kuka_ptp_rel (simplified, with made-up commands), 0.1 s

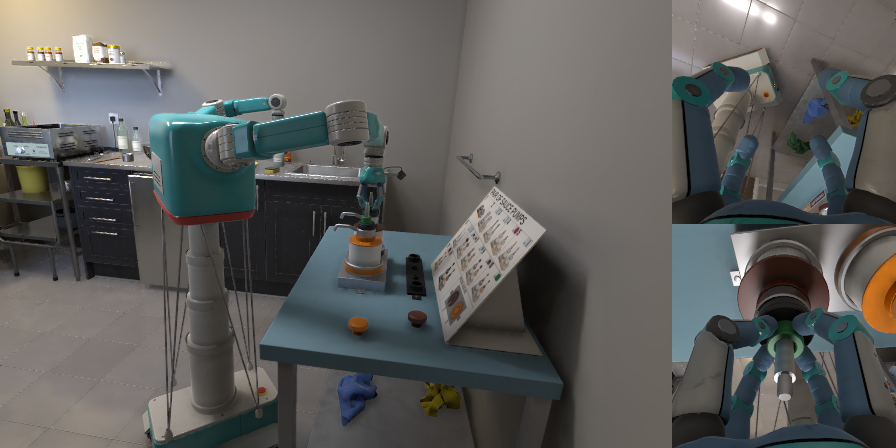R joints 89 78 -87 107 -78 79 46, 443 -341 195, 0 0 -100, -100 1 0, 22, tips 0 -16 123, 18 0 123, 0 20 123, -18 0 122. L joints 78 82 -60 102 -77 99 68, 436 385 282, 0 1 -100, 88 48 0, 70, tips 0 42 123, 41 0 123, 0 -41 123, -42 0 123. Torso joints 509. Base. Camera -279 -1303 500, 50 81 -29, 86 -52 4

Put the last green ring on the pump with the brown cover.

R: PTP_REL {A1 -0.10, A2 0.02, A3 -0.03, A4 -0.12, A5 -0.01, A6 -0.07, A7 -0.17}
R: GRIP(7.9)
L: PTP_REL {A1 0.06, A2 -0.14, A3 -0.03, A4 -0.09, A5 -0.04, A6 0.06, A7 0.05}
